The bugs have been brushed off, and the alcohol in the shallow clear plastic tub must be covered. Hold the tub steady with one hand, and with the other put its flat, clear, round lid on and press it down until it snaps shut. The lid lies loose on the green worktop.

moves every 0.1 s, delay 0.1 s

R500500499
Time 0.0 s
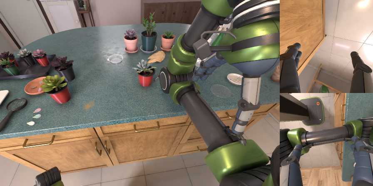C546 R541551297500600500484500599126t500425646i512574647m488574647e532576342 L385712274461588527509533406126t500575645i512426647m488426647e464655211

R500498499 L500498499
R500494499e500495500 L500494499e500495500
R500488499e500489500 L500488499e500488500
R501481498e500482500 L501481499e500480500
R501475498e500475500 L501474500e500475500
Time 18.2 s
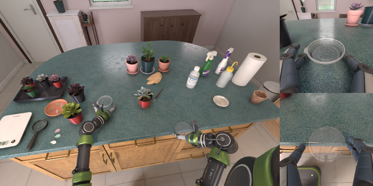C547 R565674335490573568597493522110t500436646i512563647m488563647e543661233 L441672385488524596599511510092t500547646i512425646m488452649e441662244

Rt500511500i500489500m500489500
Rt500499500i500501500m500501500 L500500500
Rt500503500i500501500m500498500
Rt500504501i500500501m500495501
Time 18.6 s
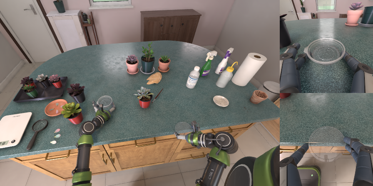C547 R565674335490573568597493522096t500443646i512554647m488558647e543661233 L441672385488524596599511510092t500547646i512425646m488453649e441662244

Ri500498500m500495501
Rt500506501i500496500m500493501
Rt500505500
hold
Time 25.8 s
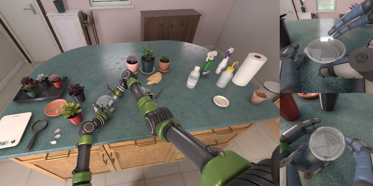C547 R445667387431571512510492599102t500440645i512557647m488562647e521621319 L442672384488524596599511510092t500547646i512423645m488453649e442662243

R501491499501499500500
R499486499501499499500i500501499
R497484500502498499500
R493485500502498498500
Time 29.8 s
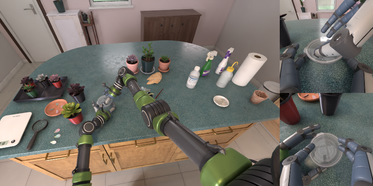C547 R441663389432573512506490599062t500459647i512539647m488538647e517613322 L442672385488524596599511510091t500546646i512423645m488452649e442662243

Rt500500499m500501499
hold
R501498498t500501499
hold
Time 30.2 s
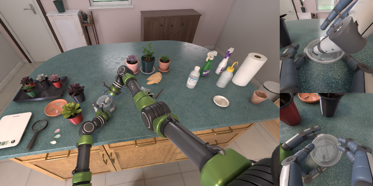C547 R441662389433573512506489599062t500459646i512539647m488539646e517614321 L442672384488524596599511510091t500546646i512423645m488452649e442662243

hold
hold
R502492503501502501500
R504484508502505501500
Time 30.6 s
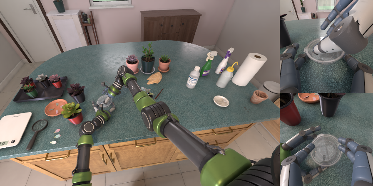C547 R441662388433573512506489599062t500460646i512539647m488539646e517615321 L442672384488524596599511510091t500546646i512423645m488452649e442662243

R507472515502509501500
R511461518502513501500 L501499500
R518451517501516501500 L503499505
R526445513500517501500 L506499513
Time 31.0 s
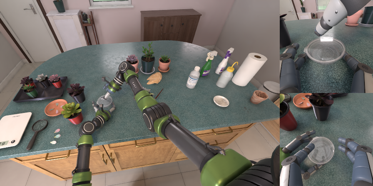C547 R443653394434572521516487598062t500460646i512539647m488539646e518616321 L442672384488524596599511510091t500546646i512423645m488452649e442662243

R535444506500518501500 L510499524
R543447501499519500500 L513499533
R549453496499521500500 L515499540
R554458493498522501500 L517499544
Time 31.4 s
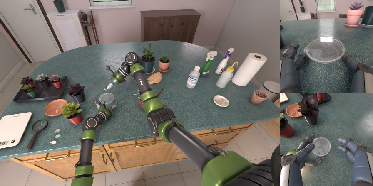C547 R456634396440572535539488591062t500460646i512539647m488539646e525624318 L445672394488524596599511510091t500546646i512423645m488452649e442660252

R557464488498523501500 L517499546
R559469485498524501500 L518499546
R560474483498524501500 L518498547
R558477482498523501500 L518498547
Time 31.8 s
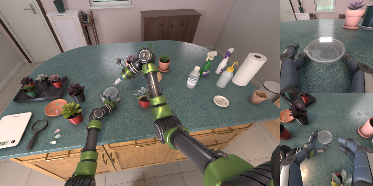C547 R474623393450572548561490578062t500460646i512539647m488539646e533632313 L450672409488523596599511510091t500546646i512423645m488452649e442656267

R549481483498519501500 L518498547
R537485486498515501500 L517498546
R523490491 L516498544
L515498541
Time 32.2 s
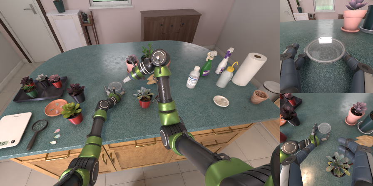C547 R488618389459573555575492566062t500460646i512539647m488539646e538637310 L456672424488523596599511510091t500546646i512423645m488452649e444647282

R504498498500502500500 L513499535
L510499527
L506498516
hold
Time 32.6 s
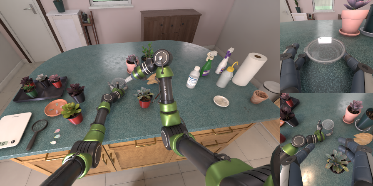C547 R490617388459573555575492566062t500460646i512539647m488539646e540637310 L459671433486523596599511512091t500546646i512423645m488452649e448639291

hold
hold
hold
hold
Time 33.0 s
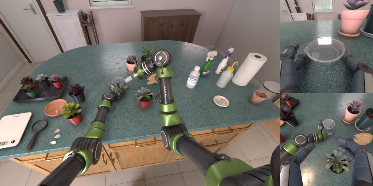C547 R490617388459573555575492566062t500460646i512539647m488539646e540637310 L460671434486524596599511511091t500546646i512423645m488452649e448637293

hold
hold
hold
L500498498
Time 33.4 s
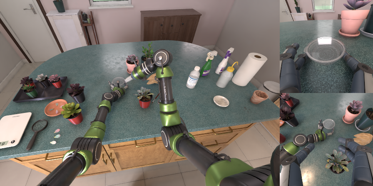C547 R490617388459573555575492566062t500460646i512539647m488539646e540637310 L460671434486524596599511511091t500546646i512423645m488452649e448637293

hold
hold
Lt500498500m500503500
Lt500499500m500501500
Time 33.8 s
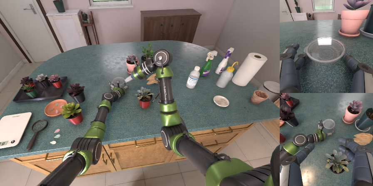C547 R490617388459573555575492566062t500460646i512539647m488539646e540637310 L460671434486524596599511511091t500546646i512423645m488452649e448637293

Lt500501500m500499500
R500499498 Lt500502500m500498500
Lt500504500m500497500
Lt500505500m500495500
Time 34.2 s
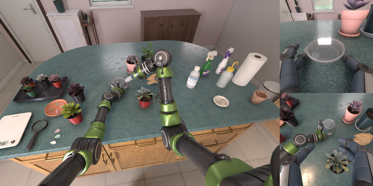C547 R490617388459573555575492566062t500460646i512539647m488539646e540637310 L460671434486524596599511511094t500548646i512423645m488450649e448637293

Lt500520500i500501501m500485500
Lt500521500i500502501m500483499
Lt500517499m500485498
Lt500508499i500502501
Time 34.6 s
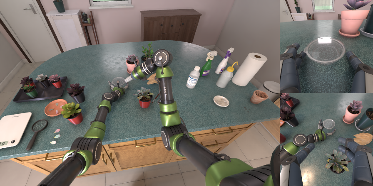C547 R490617388459573555575492566062t500460646i512539647m488539646e540637310 L460671434486524596599511511123t500569646i512424646m488434648e448637293

hold
Lm500498499
Li500501500
L501498494
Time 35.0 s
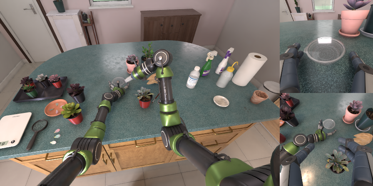C547 R490617388459573555575492566062t500460646i512539647m488539646e540637310 L460671434486524596599511511126t500572645i512426647m488430647e448637293

L502498488i500501500
L502497481i500503500
L503496474
L504491466
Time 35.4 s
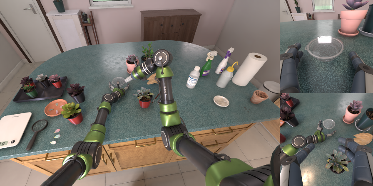C547 R490617388459573555575492566062t500460646i512539647m488539646e540637309 L460671429486524596599511511125t500572645i512429647m488430647e448642288

L505487459
L505482455
L505478455
L504478461
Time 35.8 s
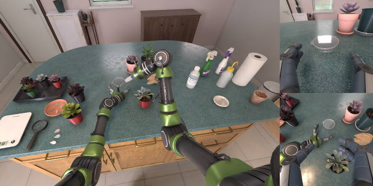C547 R489618388460573556576492565062t500460646i512539647m488539646e538637309 L462668419488524596599511510125t500572645i512429647m488430647e446649279

L503480470
L502487481
hold
hold
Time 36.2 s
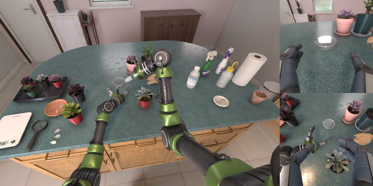C547 R489618388460573556576492565062t500460646i512539647m488539646e538637310 L463662410488524596599511510125t500572645i512429647m488430647e446655269

hold
hold
hold
hold
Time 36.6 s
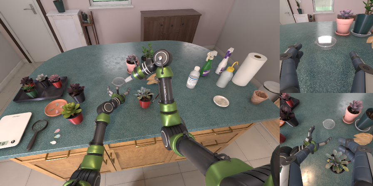C547 R489618388460573556576492565062t500460646i512539647m488539646e538637309 L463662410488524596599511510125t500572645i512429647m488430647e446655268

hold
hold
hold
hold
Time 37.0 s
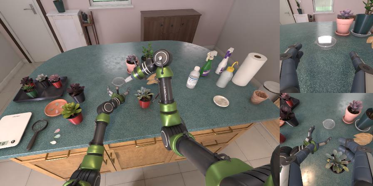C547 R489618388460573556576492565062t500460646i512539647m488539646e538637309 L463662410488524596599511510125t500572645i512429647m488430647e446655268

hold
hold
hold
hold
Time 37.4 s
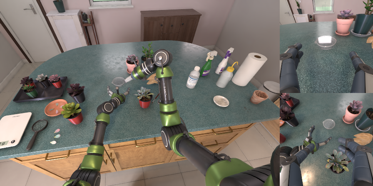C547 R489618388460573556576492565062t500460646i512539647m488539646e538637309 L463662410488524596599511510125t500572645i512429647m488430647e446655268

hold
hold
hold
hold
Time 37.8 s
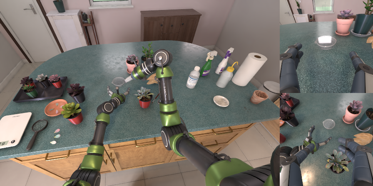C547 R489618388460573556576492565062t500460646i512539647m488539646e538637309 L463662410488524596599511510125t500572645i512429647m488430647e446655268

done
